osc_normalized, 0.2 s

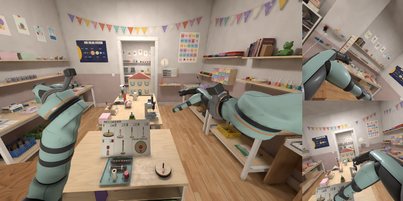R 433 -153 1419, 57 70 -42, 82 -49 30, 81, tips 13 -10 103, 18 89 104, 3 90 105. L 517 257 1464, 100 7 1, 7 -100 -6, 81, tips 13 10 103, 18 -89 104, 3 -89 105. Base. Head -8 19. Camera 96 -13 1548, 93 -12 -34, -13 -99 0

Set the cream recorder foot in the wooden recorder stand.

[-0.023, -0.009, 0.005, 0.001, -0.004, 0.000, -1.00, 0.000, 0.000, 0.000, 0.000, 0.000, 0.000, 0.000, 0.000, 0.000, -0.024, -0.009, 0.009, 0.000, 0.000, 0.000, -1.00, 0.000, 0.000, 0.000, 0.000, 0.000, 0.000, 0.000, 0.000, 0.000, 0.063, 0.016, 0.021, 0.000, 0.000]
